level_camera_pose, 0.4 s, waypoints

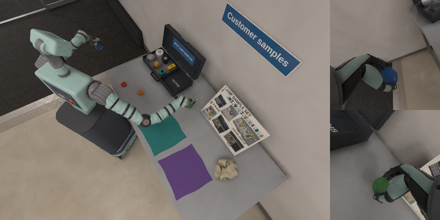R 177 1156 603, 1 100 0, 83 0 55, 44, tips 13 10 104, 18 67 105, 3 68 105. L -595 1035 1125, 0 100 0, -48 0 -88, 45, tips 13 -11 105, 18 -67 105, 3 -69 106. Base. Camera 1207, -1 90 44, 100 2 0
R544789401501600500583500555044t500500500i500500500m500500500 L351759531500600500452500412045t500500500i500500500m500500500 B500500500

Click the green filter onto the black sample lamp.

R537774411500600500580500560029t501516498i499489499m500493499 L351759531500600500452500412029t501483498i499511499m500506499
